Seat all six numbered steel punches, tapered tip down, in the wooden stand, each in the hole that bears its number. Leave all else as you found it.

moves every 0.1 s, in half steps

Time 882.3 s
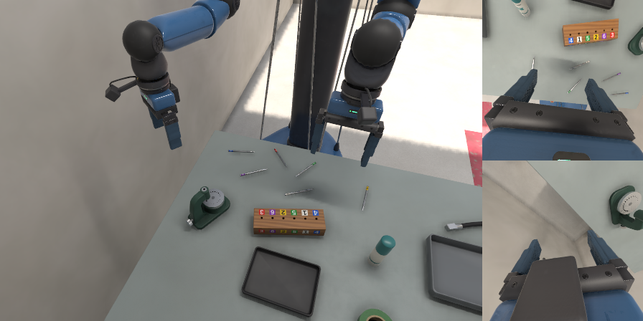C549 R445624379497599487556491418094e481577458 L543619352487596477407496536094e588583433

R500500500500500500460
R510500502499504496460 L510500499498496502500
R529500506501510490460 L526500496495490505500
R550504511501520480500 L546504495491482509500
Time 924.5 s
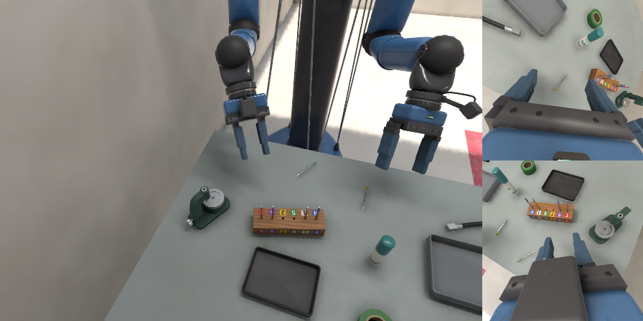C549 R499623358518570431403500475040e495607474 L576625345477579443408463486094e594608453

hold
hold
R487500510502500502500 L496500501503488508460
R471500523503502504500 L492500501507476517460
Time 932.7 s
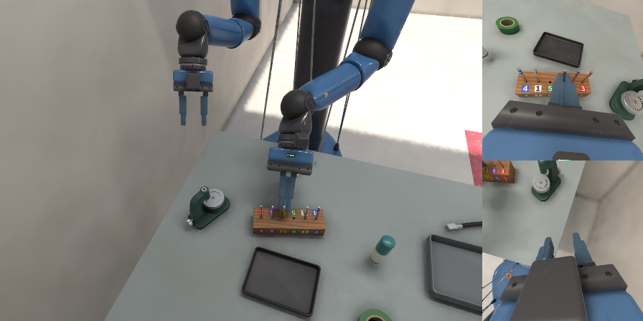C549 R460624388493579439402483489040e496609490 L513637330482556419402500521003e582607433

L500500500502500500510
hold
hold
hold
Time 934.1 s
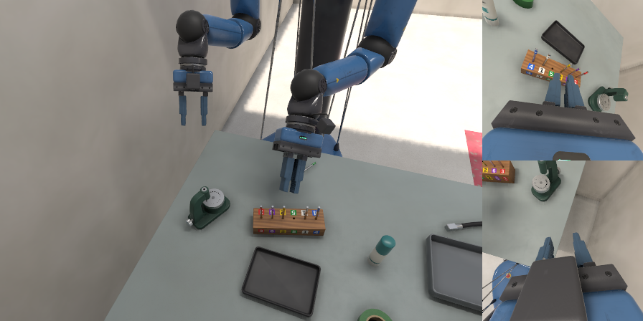C549 R460624388493579439402483489040e496609490 L517631340477563425408462496013e587608438

L525492547537458559500
L527498548539458557500
L529500548539456555500
L529504546540454555500
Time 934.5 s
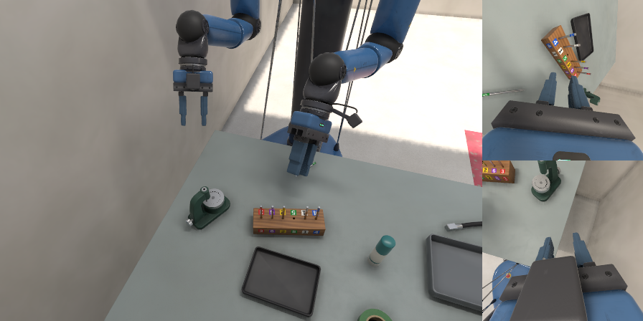C549 R460624388493579439402483489040e496609490 L523630351470571436440434455026e594609445

L527508547542452552500
L527510545544450548500
L527512543543450546500
L526514541545448544500
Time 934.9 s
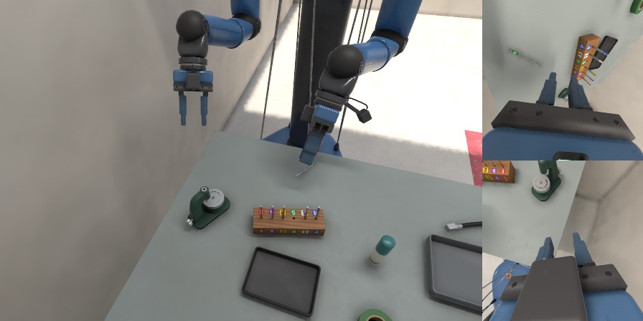C549 R460624388493579439402483489040e496609490 L528632360464576446485438423026e599608452

L524518539547448542500
L521522533548448537500
L514524526545450532500
L511526521541456528500
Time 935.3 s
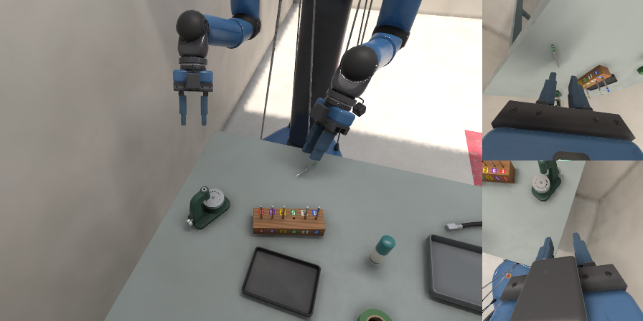C549 R460624388493579439402483489040e496609490 L533636368459581459534472410026e602608456

L506526511532466522500
L501524504522474515500
L500520500513484508500
L500512500507494503500
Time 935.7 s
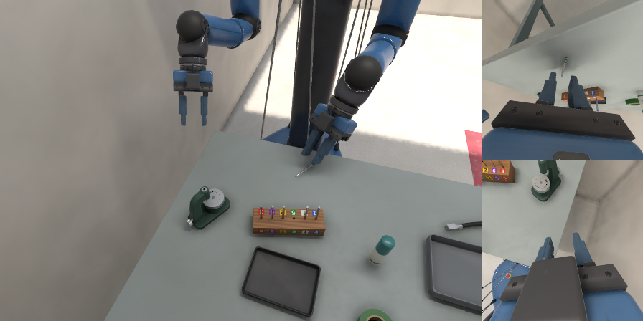C549 R460624388493579439402483489040e496609490 L534642370455583466558498419026e601608457

L500506500
hold
L500500500500500500500
hold
hold
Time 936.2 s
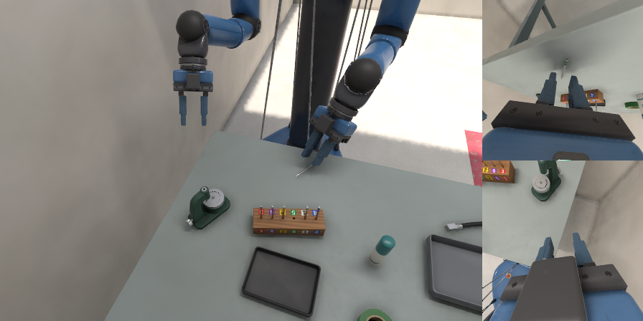C549 R460624388493579439402483489040e496609490 L534643370455583467559500419026e601608457

L500518500
L500534500
L500530500
L500516500
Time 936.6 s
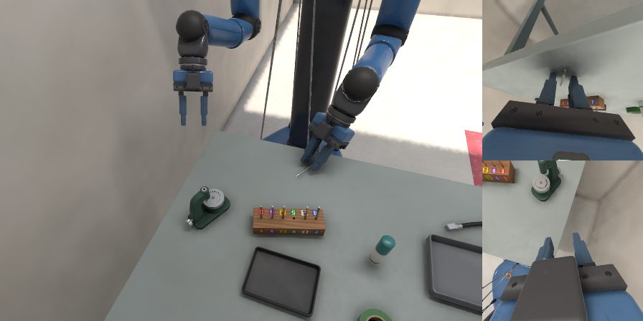C549 R460624388493579439402483489040e496609490 L534649370455583467559500419026e602608458

hold
hold
L500502500500500500474
hold
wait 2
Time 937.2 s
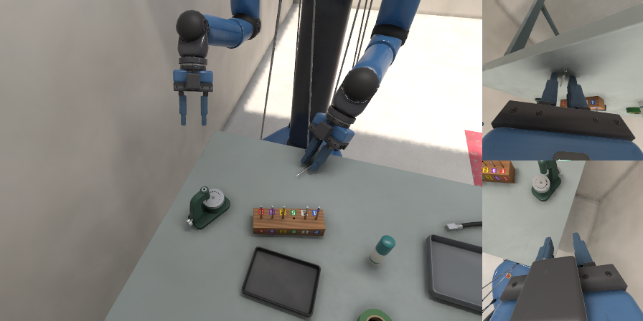C549 R460624388493579439402483489040e496609490 L534649370455583467559500419014e602608458

hold
hold
hold
hold
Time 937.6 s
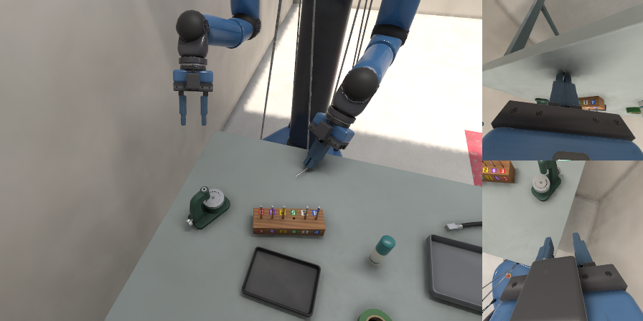C549 R460624388493579439402483489040e496609490 L534649370455583467559500419003e602608458

L500486498493506495500
L499470496484516490500
L494460489473528482500
L491458481464538473500
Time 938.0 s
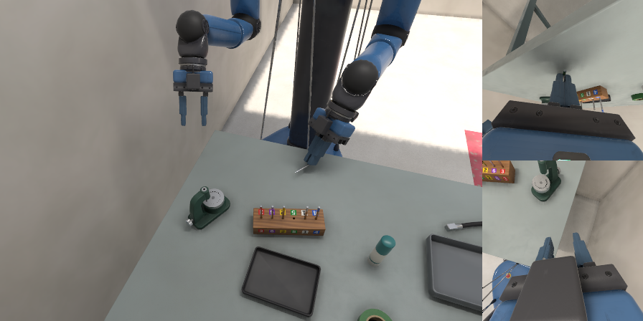C549 R460624388493579439402483489040e496609490 L534643369457582462548485414003e602608457

L488460472459544466500
L485462464456548462500
L482466458455548458500
L481470454457546456500
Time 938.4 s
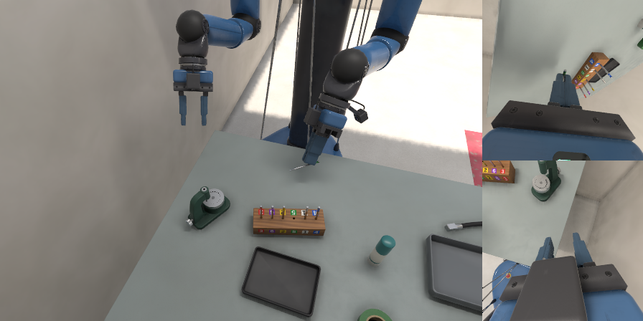C549 R460624388493579439402483489040e496609490 L531635361465579449506448415003e599608451

L480474450459546454500
L480476450460546449500
L480478450462544447500
L478480451464542447500
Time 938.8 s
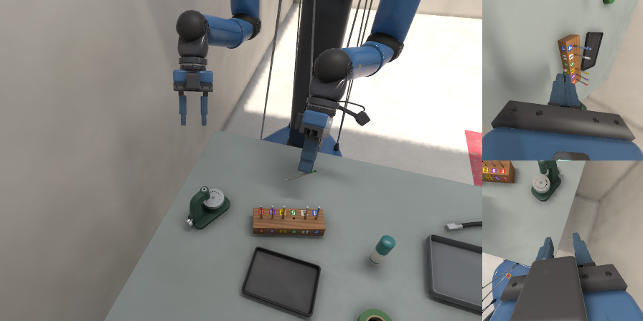C549 R460624388493579439402483489040e496609490 L527630351474574438461433436003e593609444

L480482450467542444500
L480484450469540442500
L481488452469538440500
L483492456471536440500
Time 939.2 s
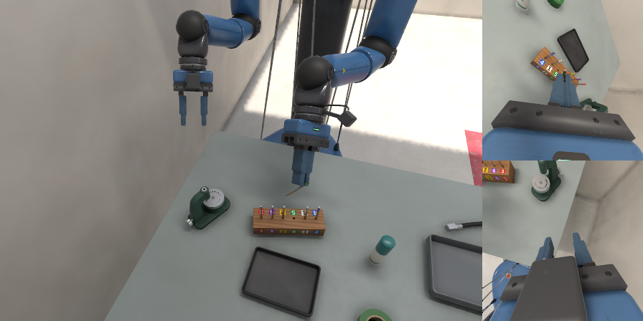C549 R460624388493579439402483489040e496609490 L522627339485566426415453475003e586608436

L486496462475534441500
L489500469480528446500
L493506479486520458500
L496508486489516469500
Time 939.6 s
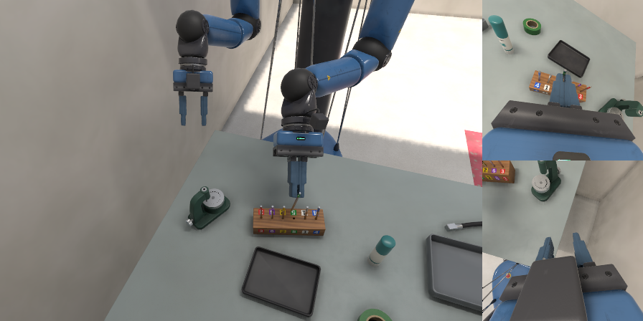C549 R460624388493579439402483489040e496609490 L519627331494558419401490500003e581607433

L499508490493510481500
L501506494497504490500
L502502498499502496500
L500500500
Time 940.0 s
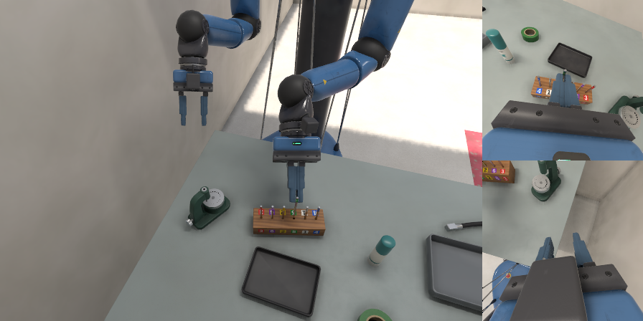C549 R460624388493579439402483489040e496609490 L519628330495556417400500506003e580607432

hold
hold
hold
L500506502500500498500
L502512502
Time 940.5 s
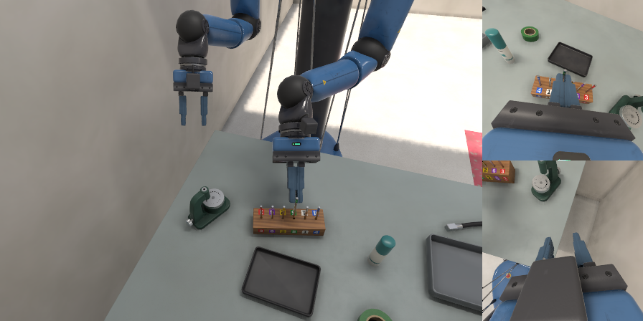C549 R460624388493579439402483489040e496609490 L519629330496556417400501506003e580607432

L502514502
L500512502
L500514502
L500518500
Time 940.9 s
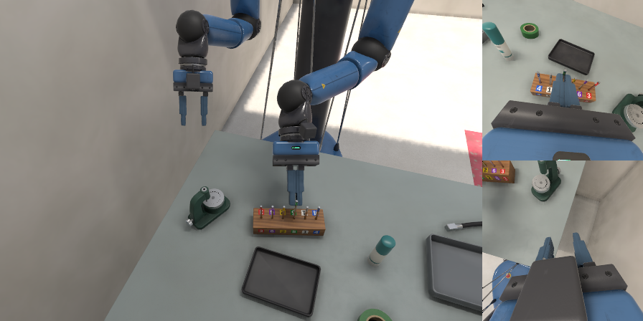C549 R460624388493579439402483489040e496609490 L519632330496556417400501506003e580607433

L500520500
L500522500
L500518500
L500514500
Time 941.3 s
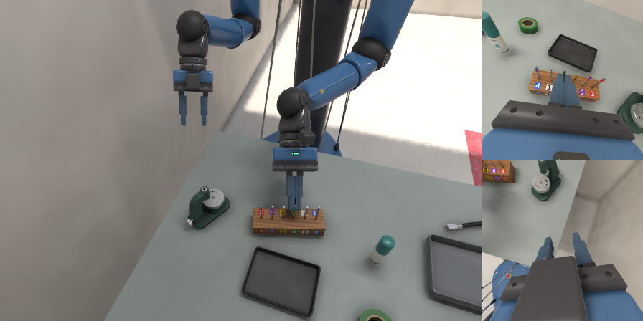C549 R460624388493579439402483489040e496609490 L519636330496556417400501506003e581607433

hold
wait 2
L500500500500500500510
hold
hold
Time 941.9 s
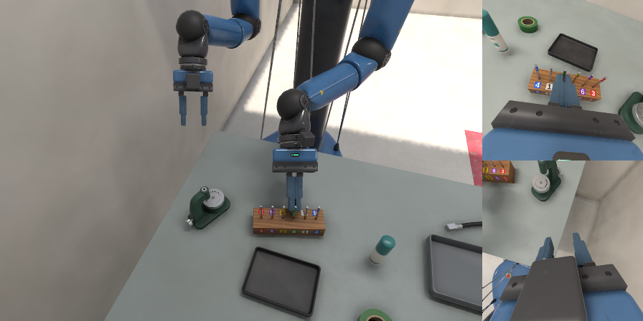C549 R460624388493579439402483489040e496609490 L519637330496556417400501506003e581607433

hold
hold
hold
hold
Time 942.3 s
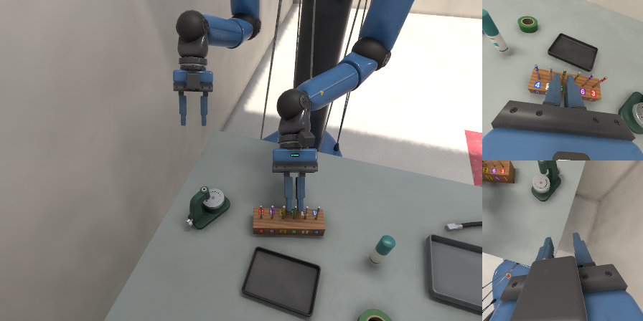C549 R460624388493579439402483489040e496609490 L519637330496556417400501506013e581607433

hold
hold
hold
L502486514
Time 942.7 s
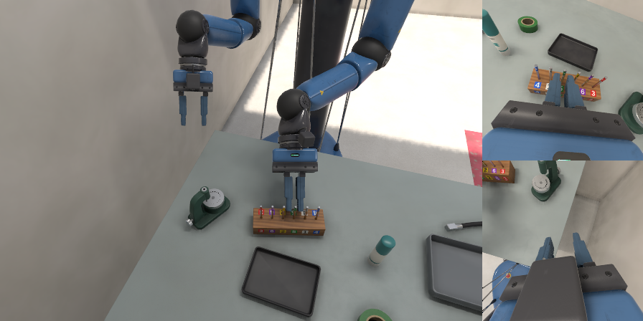C549 R460624388493579439402483489040e496609490 L519637330496556417400501506013e581607433

L502470530502500500500
L504458552508500499500
L504452570512500498527
L504458582514500500500
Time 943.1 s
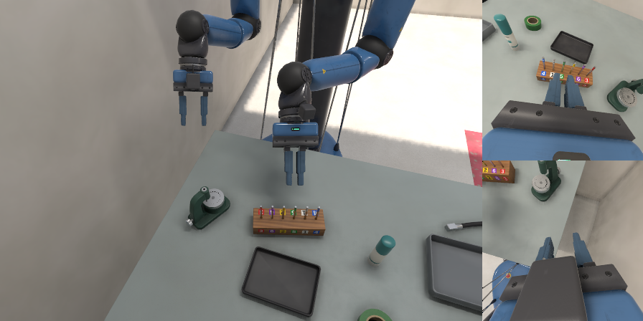C549 R460624388493579439402483489040e496609490 L520629341496560420400501506013e584608437

L504468584516500500500
L504480570514500498500
L504490552514500498500
L502494530510498499500
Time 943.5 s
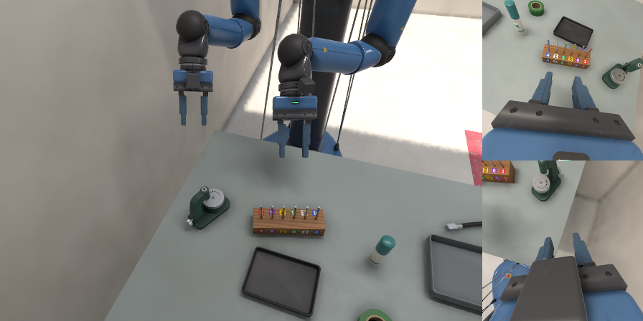C549 R460624388493579439402483489040e496609490 L521624357496568427400501506040e587608440

L500498514506498499500
L499500504504500499500
hold
hold
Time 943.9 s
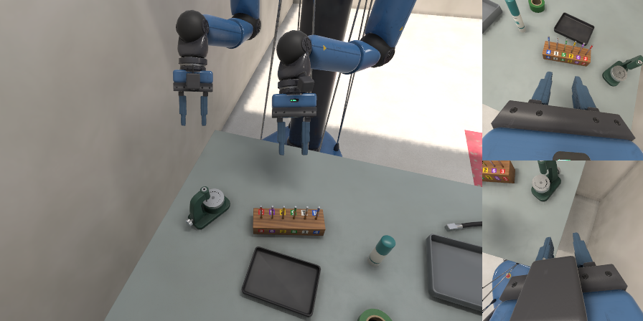C549 R460624388493579439402483489040e496609490 L521624358497571429400501506040e587608440

hold
hold
hold
hold
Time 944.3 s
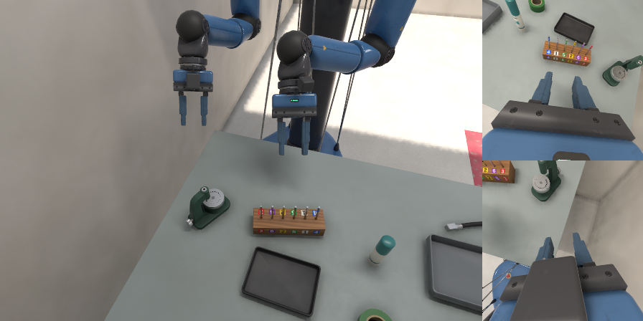C549 R460624388493579439402483489040e496609490 L521624358497571429400501506040e587608440

hold
hold
